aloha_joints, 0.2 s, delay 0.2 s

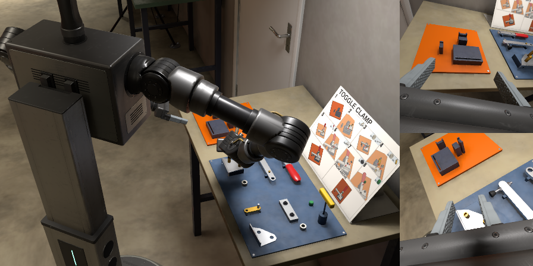R joints -2 78 -64 128 25 -28 -127, 361 -369 968, 71 26 -66, 34 -94 -1, 44. L joints 29 16 -66 93 -14 -22 -144, 488 -107 965, 42 -81 -41, -89 -46 0, 110. Torso joints 911. Camera -900 -823 2086, 71 33 -62, 41 -91 -2
[0.507, 0.277, -1.152, 1.630, -0.243, -0.381, -2.518, 1.00, -0.043, 1.364, -1.116, 2.229, 0.429, -0.481, -2.215, 0.40, 0.911]

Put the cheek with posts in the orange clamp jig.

[0.507, 0.277, -1.152, 1.630, -0.242, -0.381, -2.519, 1.00, -0.139, 1.243, -1.143, 2.176, 0.633, -0.469, -2.360, 0.25, 0.911]
